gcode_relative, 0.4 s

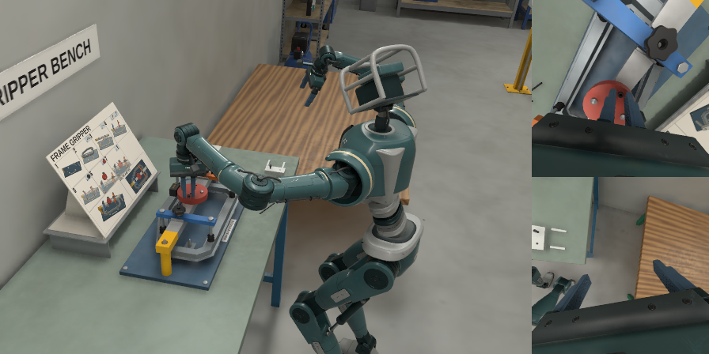R 477 -340 255, 40 -4 -92, 61 -73 30, 110. L 481 444 167, -1 1 -100, 76 65 0, 16. Base. Camera -434 1545 1086, 43 -74 -51, -85 -52 5

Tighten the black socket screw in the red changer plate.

T2 G91 G1 X0.0 Y-0.1 Z-0.1 A0.2 B-0.1 C18.2 S15.6
